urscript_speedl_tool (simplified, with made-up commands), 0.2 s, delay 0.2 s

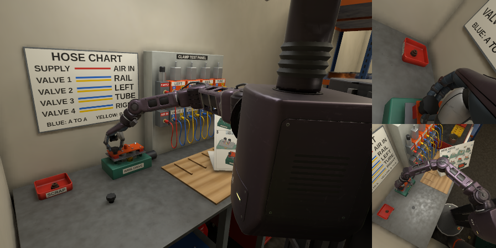R -282 375 809, 0 100 -2, -100 0 -10, 25, tips 12 20 104, 20 58 105, 5 57 105, -8 34 53, -18 33 48. Base. Camera 497, 1 30 95, 100 -4 0

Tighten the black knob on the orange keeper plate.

speedl(in_tool([0.002, 0.004, 0.001, -0.04, -0.02, 1.44]), a=5)
rq_move(226)
set_thumb([0.000, 0.000, 0.000])
set_index([0.000, 0.000, 0.000])
set_middle([0.000, 0.000, 0.000])
set_ring([0.000, 0.000, 0.000])
set_little([-0.003, -0.005, -0.002])
set_base([0.000, 0.000, 0.00])
